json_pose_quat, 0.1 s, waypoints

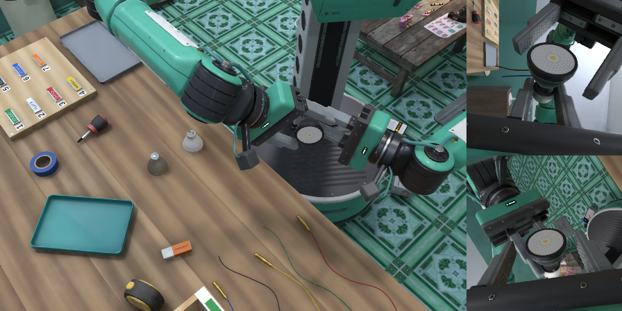R 596 -250 291, -8 78 -62, -5 -63 -78, 76. L 557 -234 282, -57 -82 9, -4 14 99, 27. Camera 1071 -414 887, -59 4 -81, 9 100 -2
{"right": {"position": [0.596, -0.250, 0.291], "rotation": [0.432, -0.901, 0.004, 0.048], "gripper": 0.076}, "left": {"position": [0.557, -0.234, 0.282], "rotation": [0.716, 0.632, -0.236, -0.179], "gripper": 0.027}}

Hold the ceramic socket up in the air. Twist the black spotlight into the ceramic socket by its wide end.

{"right": {"position": [0.596, -0.275, 0.295], "rotation": [0.408, -0.904, -0.022, 0.122]}, "left": {"position": [0.554, -0.260, 0.286], "rotation": [0.729, 0.617, -0.241, -0.173], "gripper": 0.017}}
